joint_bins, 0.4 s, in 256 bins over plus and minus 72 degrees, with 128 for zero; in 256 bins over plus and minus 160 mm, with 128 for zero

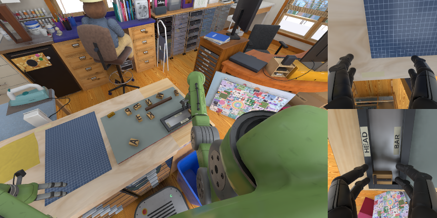R joints 27 -3 69 40 53 -142 22, 477 -412 46, -7 -1 -100, 99 10 -7, 61, tips 18 -38 146, 18 39 146, -18 38 147, -18 -39 146. L joints 38 -41 88 66 61 -149 113, 344 404 67, 0 0 -100, 0 -100 0, 126, tips 18 74 147, 18 -74 147, -18 -74 147, -18 74 147. Torso joints 780. Base. Head -26 51. Camera 101 -33 701, 56 -27 -78, -44 -90 0

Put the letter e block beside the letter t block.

128 128 134 125 132 123 132 125 128 128 128 128 128 128 128 128 128 128 128 128 128 128 130 128 132 124 132 255 128 128 128 128 128 128 128 128 128 128 128 128 128 128 128 128 128 128
